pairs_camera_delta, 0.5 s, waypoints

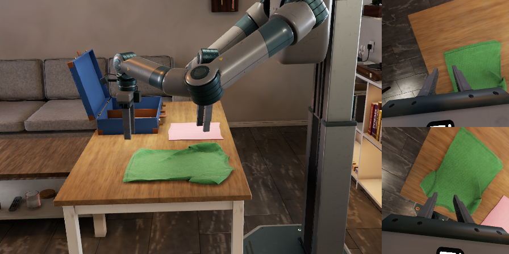R 46 -5 1601, -7 93 36, -39 -36 85, 50. L -223 24 1530, 0 94 34, 11 -34 94, 45. Base. Camera 701, -2 -95 -32

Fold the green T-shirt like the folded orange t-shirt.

R: position x=+7 y=+36 z=-107 rotation rx=+2.0 ry=+21.9 rz=+3.7 | L: position x=-13 y=+2 z=+0 rotation rx=+2.6 ry=-6.3 rz=-3.8 | base forward=+0 left=+0 turn_left=+0.0
